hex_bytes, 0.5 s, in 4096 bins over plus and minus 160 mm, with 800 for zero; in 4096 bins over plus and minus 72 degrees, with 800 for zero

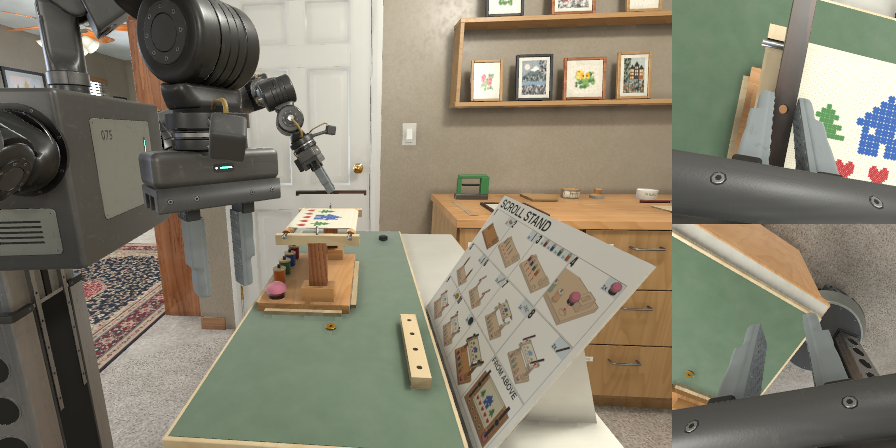R -111 135 335, 0 100 0, -77 0 -64, 31. L -19 151 1018, 51 86 -3, -8 1 -100, 17. Base. Camera 399, 0 24 97, 100 1 0

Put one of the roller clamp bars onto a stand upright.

800800800800800800B797B488B838800800800FFB800800800
